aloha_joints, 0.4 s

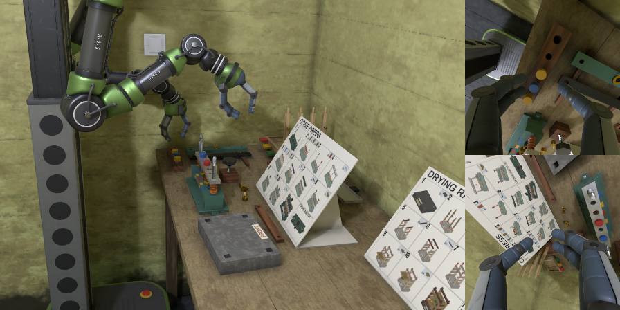R joints -15 -22 143 -30 -66 -137, 432 -190 334, 42 4 -91, -82 43 -37, 29, tips 0 -24 146, 12 23 146, -12 23 146. L joints 1 -37 122 -17 -48 -153, 288 249 113, -1 0 -100, 93 36 -1, 51, tips 0 34 146, 12 -33 147, -12 -33 147. Torso joints 785. Base. Camera 55 -1466 700, 25 90 -36, 97 -25 5
[0.018, -0.641, 2.127, -0.296, -0.846, -2.674, 0.40, 0.000, 0.034, 0.146, 0.012, -0.033, 0.147, -0.012, -0.033, 0.147, -0.260, -0.385, 2.501, -0.530, -1.145, -2.393, 0.23, 0.000, -0.024, 0.146, 0.012, 0.023, 0.146, -0.012, 0.023, 0.146, 0.785, 0.000, 0.000, 0.000]

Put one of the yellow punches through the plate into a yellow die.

[0.012, -0.643, 2.084, -0.305, -0.793, -2.664, 0.40, 0.000, 0.034, 0.146, 0.012, -0.034, 0.147, -0.012, -0.033, 0.147, -0.260, -0.386, 2.502, -0.531, -1.145, -2.393, 0.24, 0.000, -0.023, 0.145, 0.012, 0.022, 0.146, -0.012, 0.022, 0.146, 0.785, 0.000, 0.000, 0.000]
